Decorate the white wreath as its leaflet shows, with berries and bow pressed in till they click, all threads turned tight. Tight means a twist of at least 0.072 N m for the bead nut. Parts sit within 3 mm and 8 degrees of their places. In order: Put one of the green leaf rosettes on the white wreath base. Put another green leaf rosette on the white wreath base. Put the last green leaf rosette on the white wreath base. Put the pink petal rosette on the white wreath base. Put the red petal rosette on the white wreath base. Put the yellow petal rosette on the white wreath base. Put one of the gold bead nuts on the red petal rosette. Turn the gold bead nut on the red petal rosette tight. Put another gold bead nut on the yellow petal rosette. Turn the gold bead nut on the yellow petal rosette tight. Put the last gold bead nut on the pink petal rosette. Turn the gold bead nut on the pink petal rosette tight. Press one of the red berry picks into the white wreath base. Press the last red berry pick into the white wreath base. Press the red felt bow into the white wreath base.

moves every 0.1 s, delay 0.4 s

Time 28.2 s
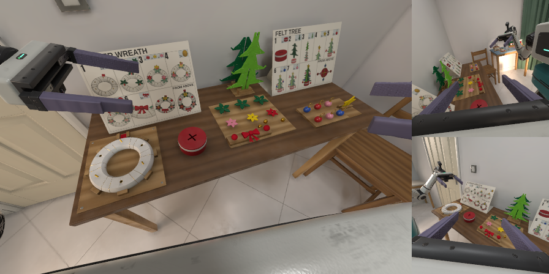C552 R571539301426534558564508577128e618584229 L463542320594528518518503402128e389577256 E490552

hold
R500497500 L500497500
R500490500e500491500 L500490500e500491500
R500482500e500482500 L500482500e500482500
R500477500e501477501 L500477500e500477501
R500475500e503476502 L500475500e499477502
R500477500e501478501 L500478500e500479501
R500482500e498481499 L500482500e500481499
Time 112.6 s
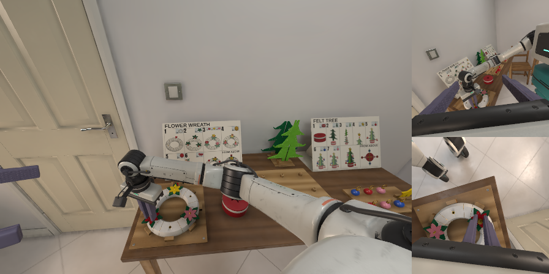C530 R447635333500600500410500543017e521575322 L428549290576528558560503420128e390584201 E464530

R499501503500552501500
R500501503500552501500e500503498
R501501503500551500500e501498502
R501501502500551500500
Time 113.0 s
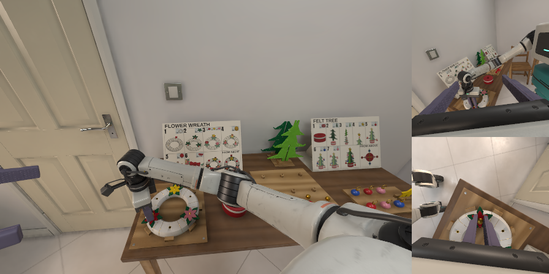C530 R446635334500600500467500594017e518578319 L428549290576528558560503420128e390584201 E464530

R502501502500552500500e502500501
R502501502500552500500
R503501502500552500500e502500502
R503501501500552500500
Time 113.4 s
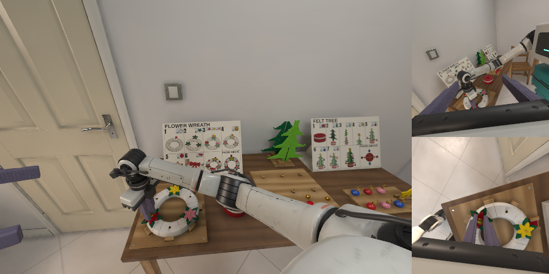C530 R446635335500600500544500590017e518579318 L428549290576528558560503420128e390584201 E464530

R503501500500551500500e503500502
R503501500500551500500
R503501499500552500500e502500501
R503501499499552499500
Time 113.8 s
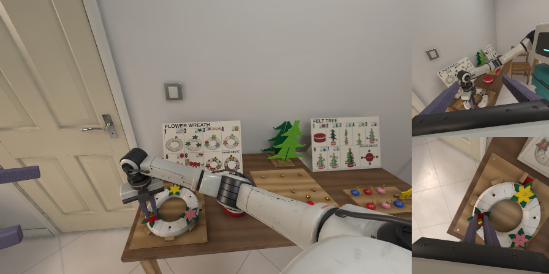C530 R447635336500600500595500532017e519580319 L428549290576528558560503420128e390584201 E464530

R503501498499551500500e502501501
R503501498500552500500
R502501498500548499500
R501501498499530499500
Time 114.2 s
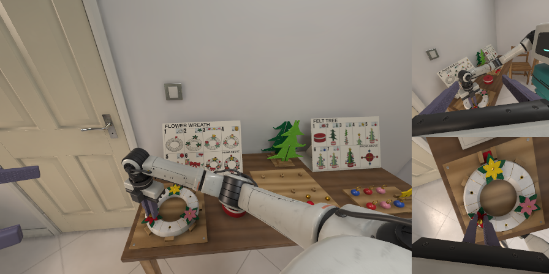C530 R448635335499600500584501446017e520581319 L428549290576528558560503420128e390584201 E464530

hold
hold
hold
R501501500500500500510
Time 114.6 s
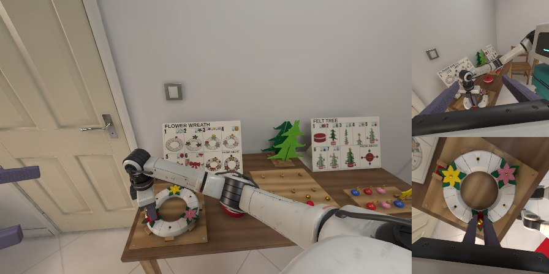C530 R449635335499600500533500406017e521582318 L428549290576528558560503420128e390584201 E464530

R501501500500500500508
hold
hold
hold
hold
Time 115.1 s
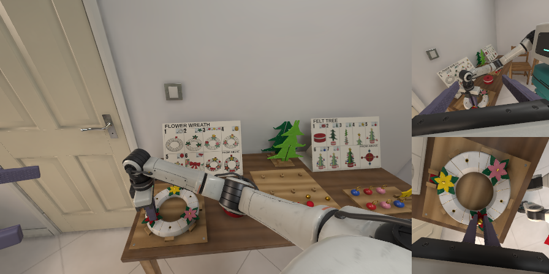C530 R449635335499600500524500403017e521583317 L428549290576528558560503420128e390584201 E464530

R499499500500488500500
R499499500500467500500
R500500500500453500500
R499500500500449500500
R499500500500448500500
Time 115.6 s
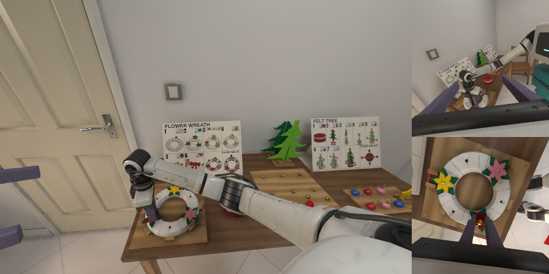C530 R449635334500600500526500404025e521582318 L428549290576528558560503420128e390584201 E464530

R499500500500448500500
R500499500500448500500
R500500500500448500500
R500500500500448500500
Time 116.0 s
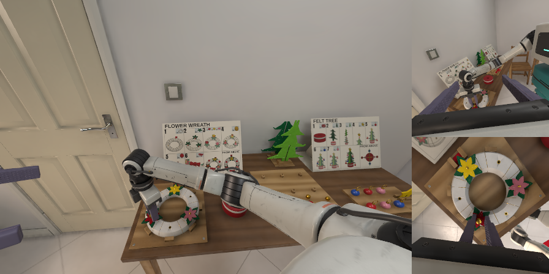C530 R449635334500600500576500435025e521579320 L428549290576528558560503420128e390584201 E464530

R500500500500448500500
R500500500500448500500
R500500500499448500500e501495503
R500499500499448500500
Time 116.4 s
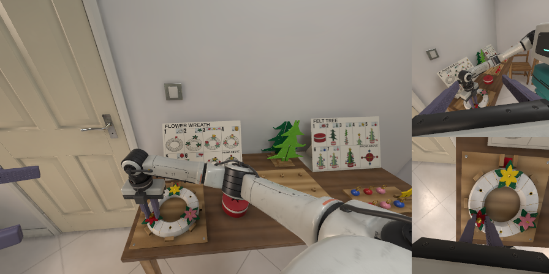C530 R448635334501600500598499520025e522573324 L428549290576528558560503420128e390584201 E464530

R500500500500448500500
R499499500500448501500
R499499499500448500500
R499500500500448500500
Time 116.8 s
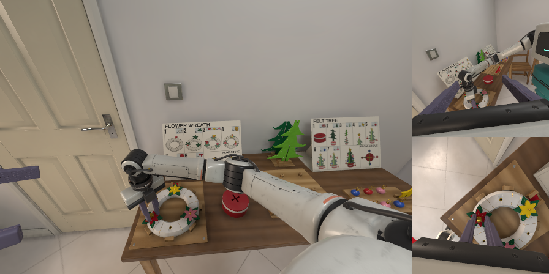C530 R448635335500600500562500578025e522571325 L428549290576528558560503420128e390584201 E464530

R499500500500448500500
R500500500500448500500
R500500500500448500500
R500500500500448500500
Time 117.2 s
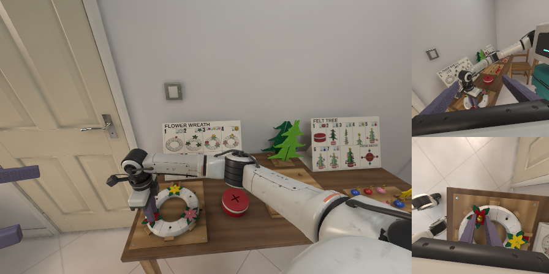C530 R448635334500600500478500597025e523567327 L428549290576528558560503420128e390584201 E464530

R499500500499448500500
R499499500500449500500
R499500499500449500500e499498500
R500500500500448500500
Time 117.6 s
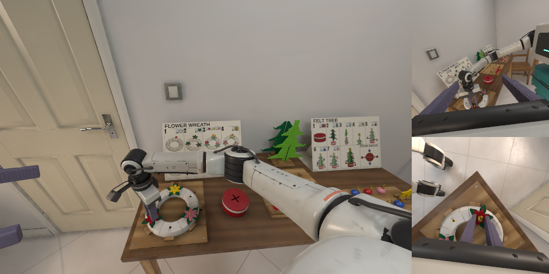C530 R448635334500600501420500560025e523564328 L428549290576528558560503420128e390584201 E464530

R500500500500448500500
R499499500500448500500
R499500500500448499500
R500500500500460500500
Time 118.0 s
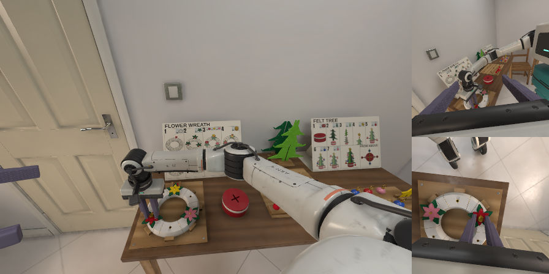C530 R448635334500600500403500476025e523562328 L428549290576528558560503420128e390584201 E464530

R500500500500481500500
hold
hold
hold
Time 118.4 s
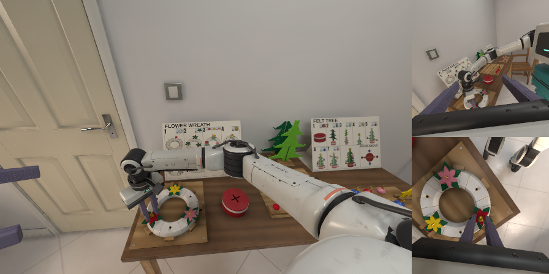C530 R447635334500600500441500419025e522560329 L428549290576528558560503420128e390584201 E464530

R500500500500500500488
hold
hold
hold
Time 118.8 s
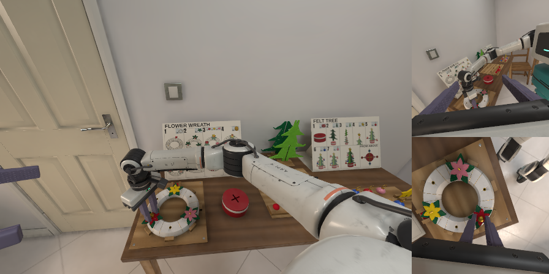C530 R447635334500600500455500410025e522560329 L428549290576528558560503420128e390584201 E464530

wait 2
R500500500500512500500
R500500500501533500500
R500500500501547500500
R500500500500551500500
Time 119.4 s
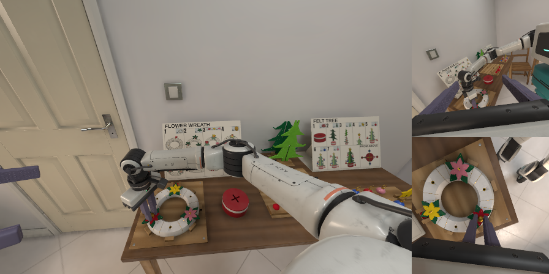C530 R447635334500600500455500410017e522560329 L428549290576528558560503420128e390584201 E464530

R500500500499552500500
R500500500500552500500e500509497
R500500500500552500500
R500500499500552500500
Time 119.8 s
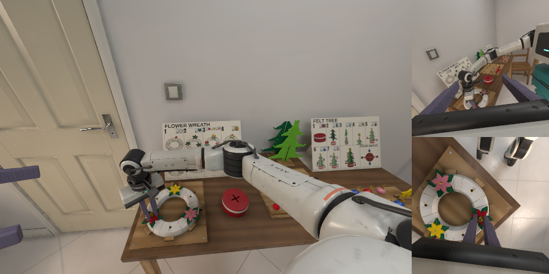C530 R447635334500600501416500445017e522561329 L428549290576528558560503420128e390584201 E464530

R500500499500552500500
R500500500500551500500
R500500500500551500500
R500500500500552500500
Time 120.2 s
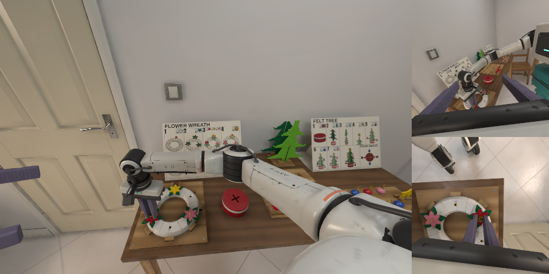C530 R448635334501600500405501531017e522564327 L428549290576528558560503420128e390584201 E464530

R500500500500552500500
R500500500500552500500
R500500500500552500500
R500500500500552500500
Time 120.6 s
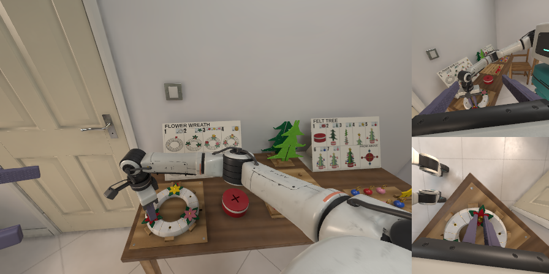C530 R448635334501600500446501584017e522566327 L428549290576528558560503420128e390584201 E464530

R500501500500552500500
R500501500500552500500e499511495
R500501500500552499500
R500501500500552499500
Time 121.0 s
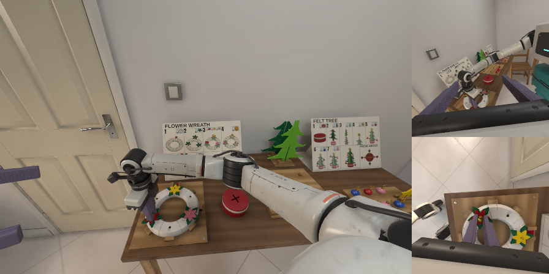C530 R447635334500600499533501594017e522569326 L428549290576528558560503420128e390584201 E464530

R500501500500551500500
R501501500501551500500
R501501501500552499500
R501501501500552499500
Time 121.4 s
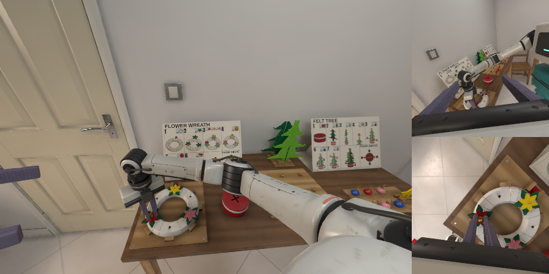C530 R447635334500600499590500543017e521573324 L428549290576528558560503420128e390584201 E464530

R500501500500552499500
R500501500500552500500
R501501500500552500500e497512492
R501501500500552499500
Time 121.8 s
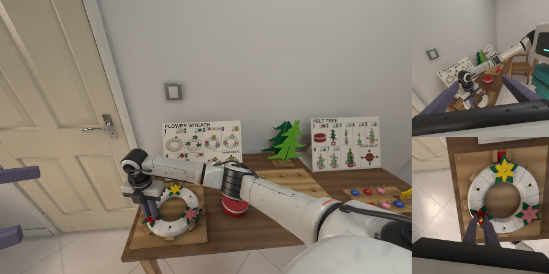C530 R447635334500600499594500466017e521576322 L428549290576528558560503420128e390584201 E464530

R501501500500540499500
R501501500500519500500
hold
hold
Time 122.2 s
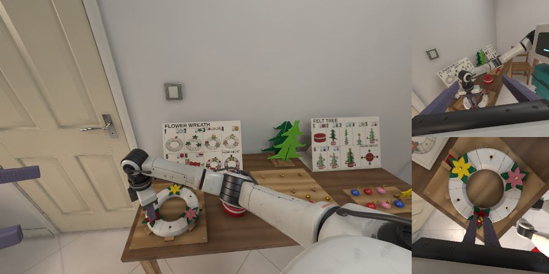C530 R447635334499600500541500409017e520580319 L428549290576528558560503420128e390584201 E464530

R501501500500499499510
R501501500500499499508
hold
hold
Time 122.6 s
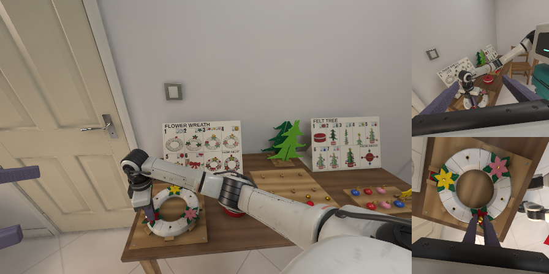C530 R447635334499600500525500403017e520581318 L428549290576528558560503420128e390584201 E464530

hold
hold
R499499500500496500500
R499499500500478500500
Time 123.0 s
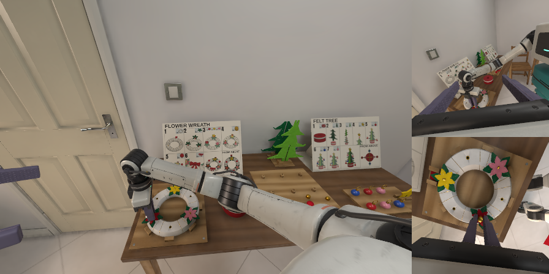C530 R447635334500600500525500403022e520581318 L428549290576528558560503420128e390584201 E464530

R500500500500458500500
R500500500500450500500
R500499500499448501500
R500499500499448501500
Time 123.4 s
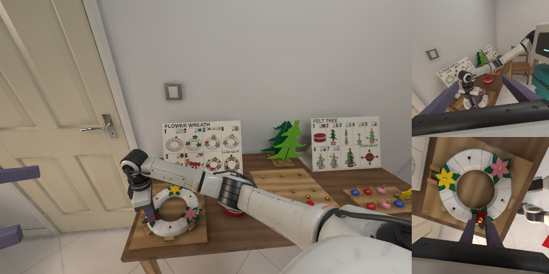C530 R447635334500600500532500405025e520581318 L428549290576528558560503420128e390584201 E464530

R500500500500448500500
R500500500500448500500
R499500500500448501500
R500500500500448501500e501495503
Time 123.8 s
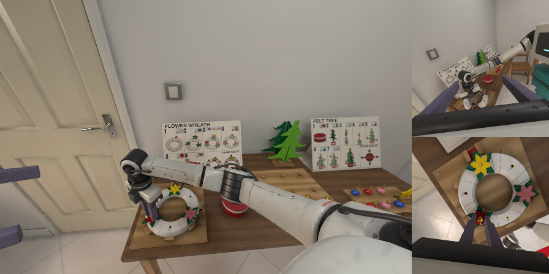C530 R448635334500600499593500463025e521576322 L428549290576528558560503420128e390584201 E464530

R500500500500448500500
R500500500500448500500
R500499500500448500500
R500500500500448500500
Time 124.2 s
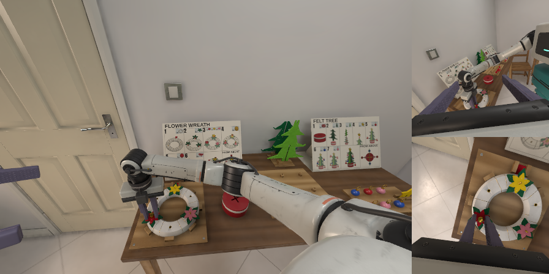C530 R447635334500600499591500540025e522573324 L428549290576528558560503420128e390584201 E464530

R500500500499448500500
R500500500499448500500
R500499501500448501500
R500499500500448501500
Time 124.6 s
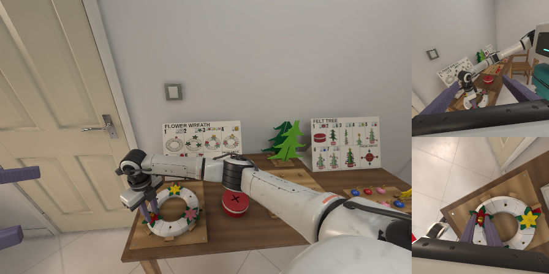C530 R447635334500600500544500590025e522570325 L428549290576528558560503420128e390584201 E464530

R500500500500448500500
R500500500500448500500e499497501
R500500500500448500500
R500500500500448500500
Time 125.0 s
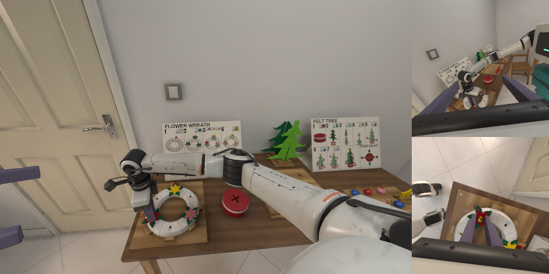C530 R447635334500600500457500590025e522566327 L428549290576528558560503420128e390584201 E464530

R500500500500448500500
R500500500500448500500
R500500500500448500500
R500500500500448500500
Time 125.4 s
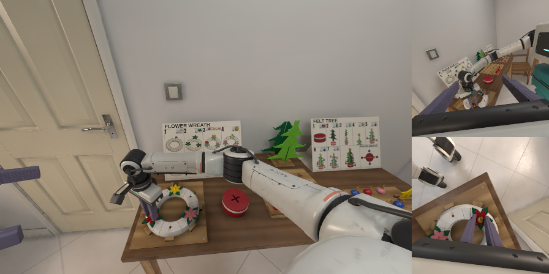C530 R447635334500600500409500542025e522565327 L428549290576528558560503420128e390584201 E464530

R500499500500448500500
R500499500500448500500
R500500500500452500500
R500500500500471500500
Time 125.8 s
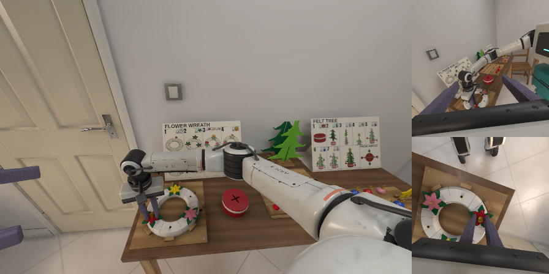C530 R447635334500600500411500455025e522561329 L428549290576528558560503420128e390584201 E464530

R500500500500490500500
hold
hold
R500500500500500499488
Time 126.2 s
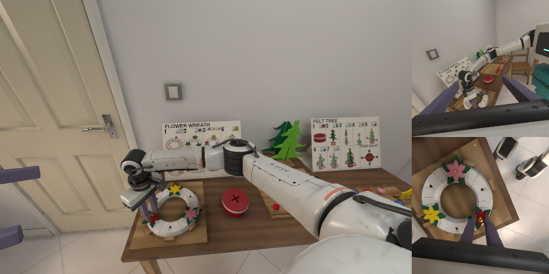C530 R447635334500600500456500410025e522560329 L428549290576528558560503420128e390584201 E464530

hold
hold
hold
R500500500500504501500
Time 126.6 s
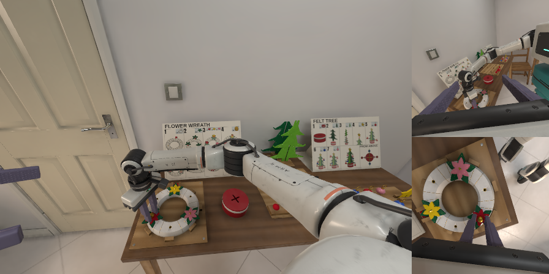C530 R447635334500600500458500409025e522560329 L428549290576528558560503420128e390584201 E464530

R500500500500523501500
R500500500500542500500e500508498
R500500500499550500500
R500500500499552500500
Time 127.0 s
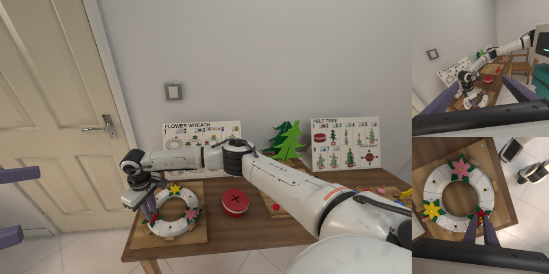C530 R447635334500600500457500410017e522559329 L428549290576528558560503420128e390584201 E464530

R500500500500552500500
R500500500500552500500
R500500500500552500500
R500500500500552500500
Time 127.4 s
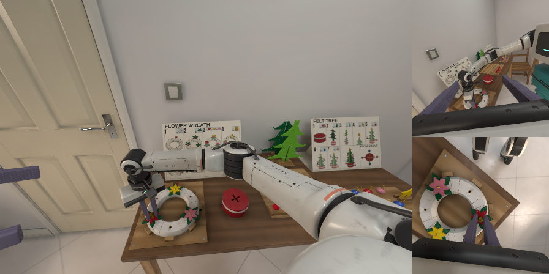C530 R447635334500600500408500461017e522562328 L428549290576528558560503420128e390584201 E464530

R500500500500552500500
R500500500500552500500
R500500500500552500500
R500500500499552501500
